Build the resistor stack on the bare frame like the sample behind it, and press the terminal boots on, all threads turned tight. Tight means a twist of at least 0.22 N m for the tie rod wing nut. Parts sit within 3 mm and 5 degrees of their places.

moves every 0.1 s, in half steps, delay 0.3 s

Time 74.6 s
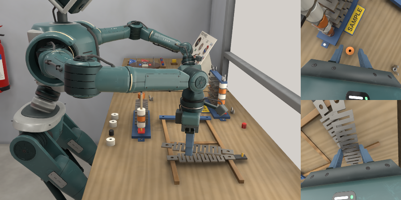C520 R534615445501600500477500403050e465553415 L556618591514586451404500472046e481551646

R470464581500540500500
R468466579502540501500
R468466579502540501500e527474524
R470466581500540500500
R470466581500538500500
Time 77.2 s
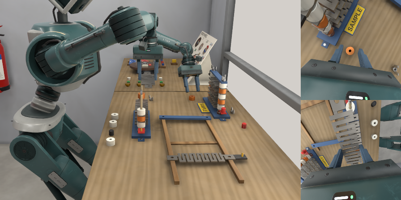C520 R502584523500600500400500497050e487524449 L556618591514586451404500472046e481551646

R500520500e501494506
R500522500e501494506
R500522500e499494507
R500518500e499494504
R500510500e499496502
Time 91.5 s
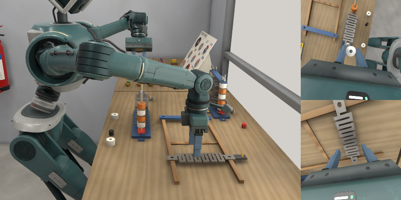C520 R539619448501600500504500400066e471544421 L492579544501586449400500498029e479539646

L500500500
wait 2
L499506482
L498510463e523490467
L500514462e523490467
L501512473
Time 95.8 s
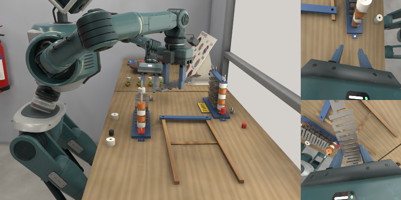C520 R522578483501600500580499441050e472528427 L500611566488586450402500522046e469557658

R426504552502462501500
R431510555502464501500
R436514559502464501500e517482526
R444518558502464501500e521482532
R451520556502468501500
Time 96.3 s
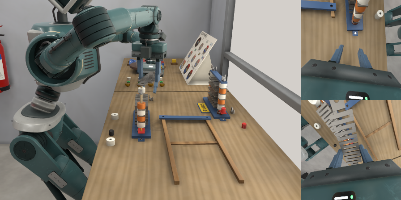C520 R501578496500600500596499472050e470526427 L501612568488586450403500524046e468558659

R463518544502476501500
R475514531500482500500
R488506516
hold
R500500500503500500500
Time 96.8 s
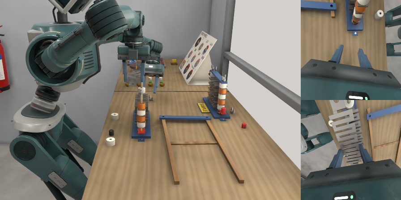C520 R488582510500600500600500499050e476522435 L501612568488586450403500523046e468558659

hold
hold
hold
R520504500
R539510502
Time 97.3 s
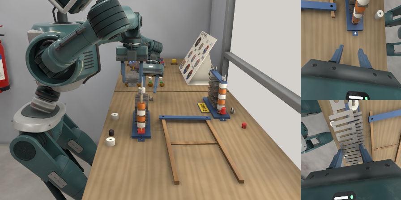C520 R487583511500600500600500502050e478522437 L501612568488586450403500523046e468558659

R542514502
R533514503
R517516501
R507520501
R500522500
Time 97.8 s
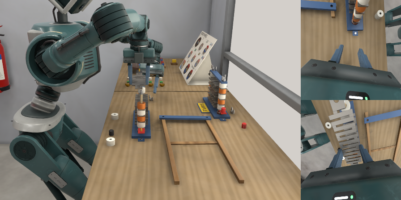C520 R494586512500600500600500502050e480524438 L501612568488586450403500523046e468558659

R499520502e503502500
R499520502e503502502
R500518500e501504498
R500510500502500501500
R500502500
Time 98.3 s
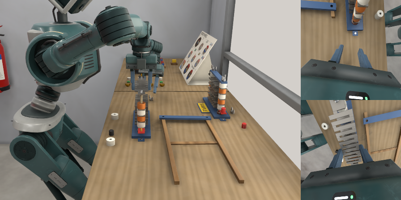C520 R496591512500600500600500502050e481526438 L501612568488586450403500523046e468558659

hold
hold
hold
R500512500
R500524500 L496502499
R498528499 L478506495e493494505
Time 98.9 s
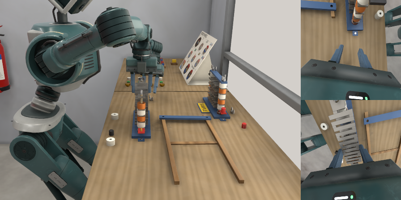C520 R496593512500600501600500502050e482527438 L501612568488586450403500523046e468558659

R499526502501500498516 L453510491
R499516502 L429510477501500498500
R500504500500500500500 L412510464
L408504445
R500496500 L412500434e542496469
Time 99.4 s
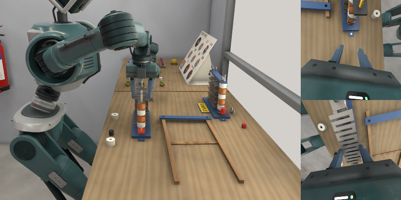C520 R496600512500600501600500502054e483529439 L494614567488586450403500523046e467558660

R500484497 L426504419e570496443
R499470492504498501500 L442508406e590500415
R496462482512494501500 L460512399
R495462468517492501500 L473514405
R497472452522490502500 L482512422
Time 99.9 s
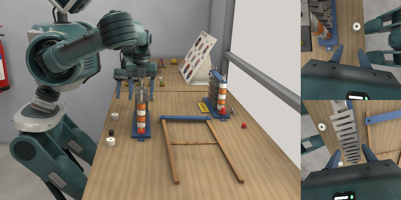C520 R496597512500600501600500502066e483529439 L472615550488586451403500524046e475558654

R498486438523488503480 L488508447
R502502423525486504500 L495504473
R504512414525486504500 L499500492
R498522412525488504500
R487532419525488504500
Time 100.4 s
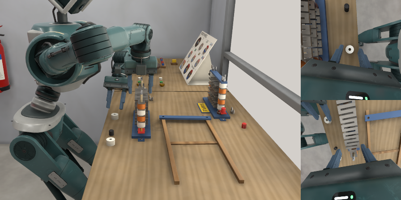C520 R495590499498598519599500511056e469535422 L465618530488586451403500524046e492561630

R468544434522488505500
R450556450518488504500
R437564471513492503500
R430566486510494503500
R430562496508494503500
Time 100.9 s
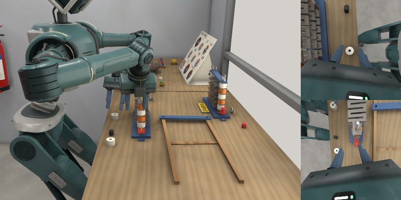C520 R491599479491591540597500522046e443553406 L465618530488586451403500524046e493561629

R437558499506496502500
R450546499506498502500e446520504
R466530498
R483514499
hold
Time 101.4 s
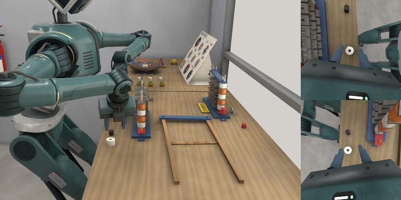C520 R473616476487587547596500527046e422561404 L465618530488586451403500524046e493561629

hold
hold
hold
R503518500 L500520500
R504538498500498500500 L500538500
R503544500 L500542500
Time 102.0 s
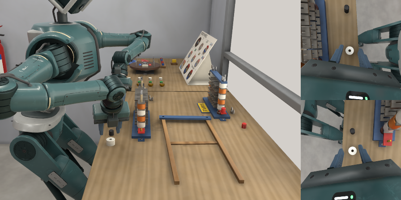C520 R470618476486587548596500528046e417563405 L466618530488586451403500524046e493561629

R500536500 L500536500
R500522500 L500522500
hold
R500500500
R498498499500500500460 L500500500500500500460
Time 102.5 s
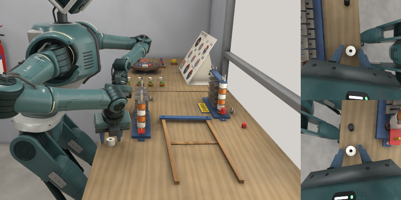C520 R470627475486587548596500528046e420562405 L466627530488586451403500524046e492567628

R500498500500500500460 L500500500500500500460
R500500500500500500460 L500500500500500500460
R500500500500500500466 L500500500500500500466
hold
hold
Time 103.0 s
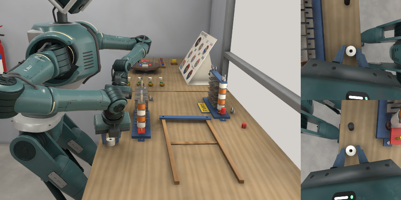C520 R470627475486587548596500528030e420562405 L466627530488586451403500524030e492568628

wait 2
R500498500 L500496500
R502484501 L502482501
R506468502 L502462504e501470506
R518450506 L504438514500496500500e496448518
R531436509 L508418522500494500500
R543426513 L512406530500492500500
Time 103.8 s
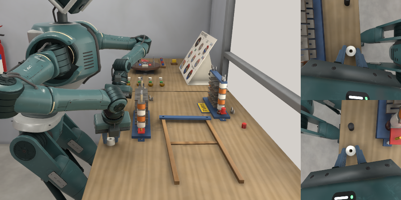C520 R470626475486587548596500528028e420562405 L466625530488586451403500524029e492567629

R549420518 L517400534500490500500
R550418521 L524402534500490500500
R550416521 L537406534500490500500
R550416524e563460511 L552412531500488503500
R549420526e562452515 L565420528500486503500
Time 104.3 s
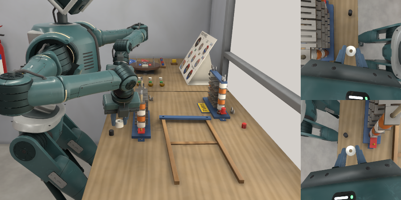C520 R479609478486587547596500528028e429560404 L469604536491586450402500518029e488552637

R549428528e562456518 L574438523500484500500
R547440527e556466519 L575458518500484500500
R537456524e545474517 L564480512500486500500
R526470518e530480514 L549498506501490498500
R514484511e515490507 L526504503
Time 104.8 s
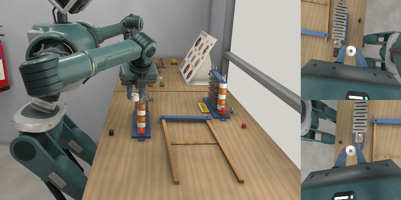C520 R492587485486587548596500528028e446549407 L483582544497586450400500506029e480543646

Re503494502 L510502500500498500500
R500500500
hold
hold
hold
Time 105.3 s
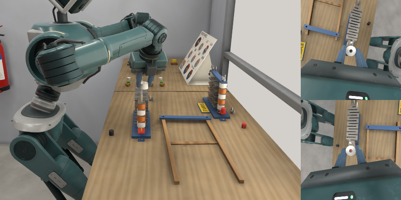C520 R498580489486587548596500528028e453545411 L494580545500587450400500498029e480543646

hold
hold
L497500500
hold
L500500500
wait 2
R494504518 L499506482
R487510533 L500512464
R487512533 L501514463
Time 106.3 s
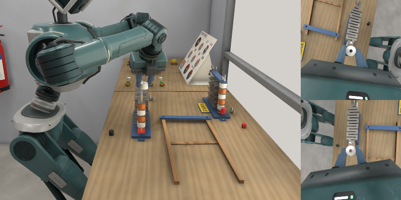C520 R498580489486587548596500528028e453545411 L494580545500587450400499498029e480543646

R493512522 L500512474498500499500
R496512512 L498512486
R498512506 L499512494
R499512502 L501512498
R500512500 L500512500
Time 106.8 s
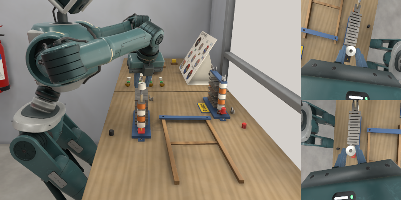C520 R496582495486587548596500528028e456544412 L494582539500587450400500498029e484543640

hold
hold
R500500500 L500500500
hold
hold
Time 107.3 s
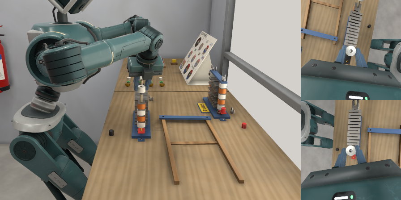C520 R496585496486587548596500528028e456545412 L494585538501586450400500498029e485545640

R498506499502500494500 L503504500501500506500
R494510498505500491500 L504510501500500510500
R496516499503502492500 L504518501498500509500e500504500
R496522499 L503522500499498502500e499506504
R496528499498498503500 L503524500501498496500e500506503
R498530499497498508500 L500526500501500493500
R498526499498498509500 L500522500501500493500
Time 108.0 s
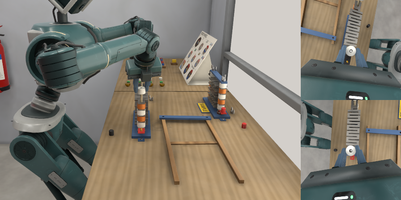C520 R496587495491586550596494527028e453546410 L494588538496586449400494499029e485546640

R500518500498500506500 L500518500
R500514500499500504500 L498514499501500496500
R500512500498500503518 L498512499500500497517
R500508500499500502500
hold
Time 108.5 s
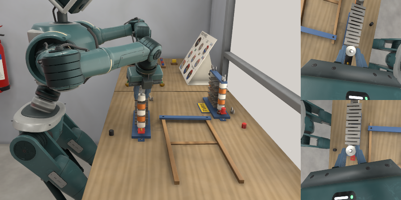C520 R496593495488586549596498528028e455547411 L494593538499586449400498498029e485548640

hold
hold
hold
R500498497 L500498503
R504486488500498500500 L499488514500498500500
R511474476498496499500 L499476530500496500500
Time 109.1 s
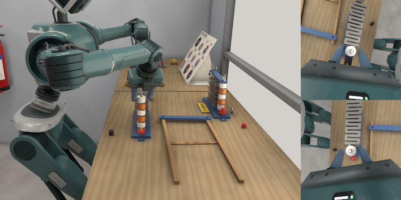C520 R496595496486587548596500528046e456547411 L494595538500586449400499498046e485548641

R527462463496488499500 L503472558501488498500
R540456450491478498500 L505478581500478500500
R550454443488470496500 L513496597500468500500
R557454443488468493496e533468523 L522514604500464500492
R559460460488466493500 L527530605502464501500
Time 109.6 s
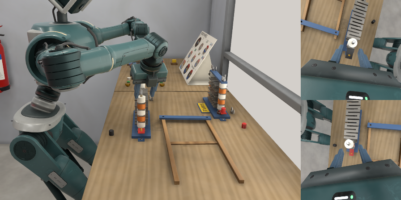C520 R500589489484588545594500534046e455547411 L494590547504586450400500492046e480547646

R558468485486466492500 L526540602502464501500e412520553
R556482516487466490500 L524558593500468500500
R556492542487466490500 L521572580500474500500
R556502565490466490500 L517584562500482500500
R554510580490468490500 L515588545500488500500
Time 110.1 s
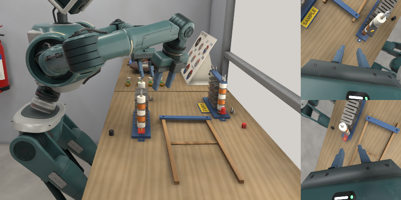C520 R513579479478593531582500558042e465539418 L500595571518586453407500463038e458552665

R550518585491468488500e565480582 L511574529503494500500
R547526586491468488500 L506552518503496500500
R544538580493466487500 L502526507
R539550574494466488500
R533560564496466486500
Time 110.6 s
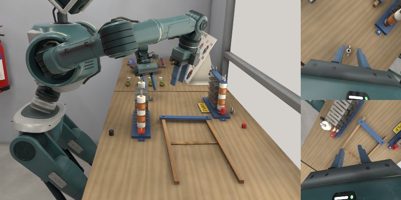C520 R529580498480597514558500582042e484534437 L505617586526586456414500449038e446559670

R528572558497466485500
R523584551497468485500
R518590545497468485500e522530540
R515590540498470486500
R511582534499472489500
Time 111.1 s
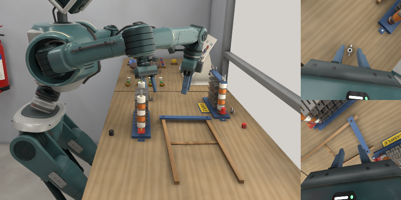C520 R538596516489599503529500596042e496538455 L505619587526586457414500448038e446560670

R509566527499478492500
R505544519501484493500
R503522510
hold
hold
